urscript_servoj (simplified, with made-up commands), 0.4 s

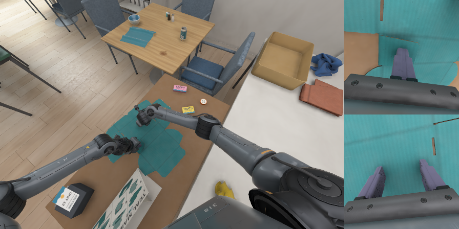R joints 46 3 -62 57 -45 -49 -100, 586 37 19, 36 14 -92, 35 -94 0, 70. L joints 76 36 -116 101 -42 -15 -12, 429 117 33, 10 -26 -96, 33 -90 28, 0. Torso joints 477. Base. Camera 215 -26 808, 38 -18 -91, -42 -91 0
right: servoj([0.8015, 0.0602, -1.0822, 0.9924, -0.7795, -0.8630, -1.7410])
right: rq_move(65)
left: servoj([1.3291, 0.6217, -2.0240, 1.7572, -0.7281, -0.2533, -0.2032])
left: rq_move(255)
set_torso([0.477])
set_base([0.000, 0.000, 0.0000])

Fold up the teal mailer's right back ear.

right: servoj([0.7946, 0.0599, -1.0896, 0.9817, -0.7641, -0.8530, -1.7443])
left: servoj([1.3001, 0.5939, -2.0255, 1.7154, -0.7077, -0.2557, -0.2180])
left: rq_move(254)
set_base([0.000, 0.000, 0.0004])
